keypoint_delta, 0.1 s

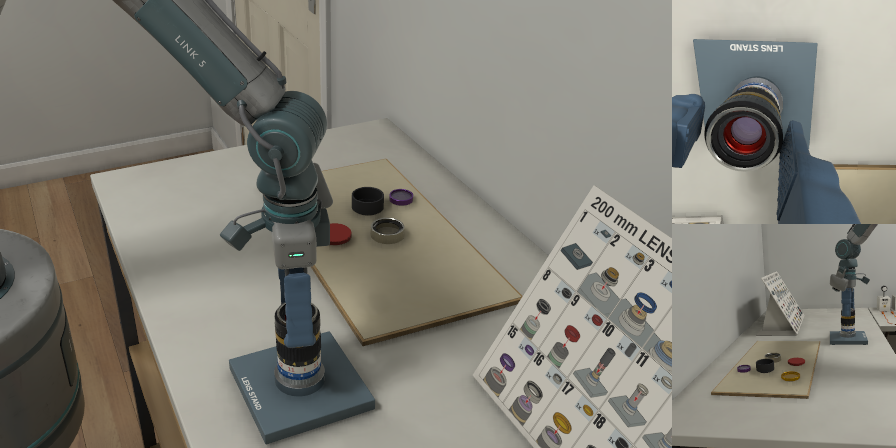R -57 636 822, -1 100 6, -14 -6 99, 64. Base. Camera 757, 0 53 85, 100 0 0

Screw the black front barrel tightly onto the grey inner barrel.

R489499495533501513455501480 B500500500
